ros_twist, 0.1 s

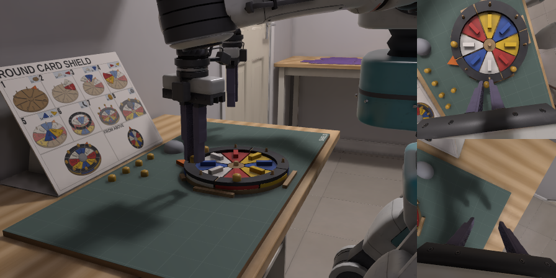R 539 -291 104, -1 0 -100, 27 -96 0, 71. L 440 166 81, 1 0 -100, -97 25 -1, 16. Base. Camera 66 874 359, 42 -86 -29, -90 -43 -2

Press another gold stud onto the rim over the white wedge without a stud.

right_twist: {linear: {x: 0.000, y: 0.000, z: 0.000}, angular: {x: 0.00, y: 0.00, z: 0.00}}
right_gripper: {position: 0.071}
left_twist: {linear: {x: -0.023, y: -0.005, z: -0.037}, angular: {x: 0.00, y: 0.00, z: 0.00}}
left_gripper: {position: 0.000}
cmd_vel: {linear: {x: 0.000, y: 0.000}, angular: {z: 0.00}}
